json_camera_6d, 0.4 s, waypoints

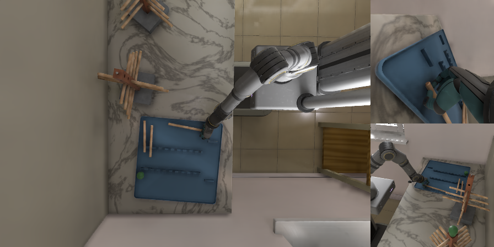R 86 37 1106, -35 -9 93, -19 98 3, 1, tips 15 28 90, 15 48 91, 6 36 60. Base. Camera 1106, 3 3 -100
{"arm": {"position": [0.086, 0.037, 1.106], "rotation": [0.918, 0.164, 0.362, -0.187, 0.982, 0.028], "gripper": 0.001, "thumb": [0.015, 0.028, 0.090], "index": [0.015, 0.048, 0.091], "middle": [0.006, 0.036, 0.060]}, "base": [0.000, 0.000, 0.000]}

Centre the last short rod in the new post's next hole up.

{"arm": {"position": [0.088, 0.059, 1.037], "rotation": [0.917, 0.170, 0.361, -0.191, 0.981, 0.025], "gripper": 0.000, "thumb": [0.015, 0.034, 0.086], "index": [0.016, 0.042, 0.088], "middle": [0.006, 0.036, 0.055]}, "base": [0.000, 0.000, -0.001]}
